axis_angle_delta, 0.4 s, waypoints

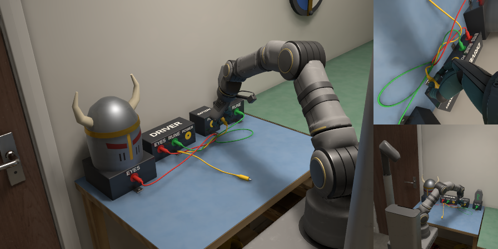R 581 -210 67, 26 -56 -79, 34 82 -47, 3, tips 18 27 91, 16 47 92, 6 38 51. Base. Camera -240 670 655, 68 -59 -44, -68 -73 -7

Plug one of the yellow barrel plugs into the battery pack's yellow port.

position: 1.0 0.5 -0.2; rotation: -0.28 -0.01 0.96 13.2; gripper: 0.0; thumb: -0.1 1.2 -0.7; index: 0.2 -1.0 -0.6; middle: 0.0 0.0 0.1
